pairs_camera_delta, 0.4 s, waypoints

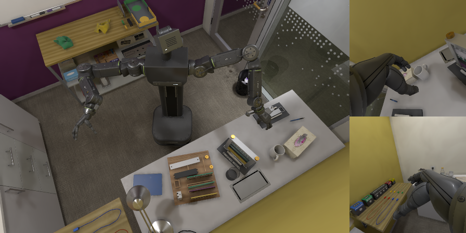R -471 102 1066, 26 96 12, -86 29 -41, 81, tips 13 -10 103, 18 89 104, 3 90 105, -11 90 102, -24 88 86. L 587 60 1339, 18 54 82, -71 -50 49, 50, tips 13 -8 105, 20 -71 106, 5 -71 105, -8 -34 55, -18 -32 50. Base. Camera 2291, -2 -43 -90

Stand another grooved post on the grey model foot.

R: position x=+0 y=+0 z=+0 rotation rx=-0.1 ry=+0.0 rz=+0.0 | L: position x=-88 y=+122 z=-57 rotation rx=-5.0 ry=+8.2 rz=+10.0 grip=+1 thumb thumb_x=+0 thumb_y=+0 thumb_z=+0 index index_x=+0 index_y=+0 index_z=+0 middle middle_x=+0 middle_y=+0 middle_z=+1 ring ring_x=+0 ring_y=+0 ring_z=-1 little little_x=+0 little_y=+0 little_z=+0 | base forward=+0 left=+0 turn_left=+0.0
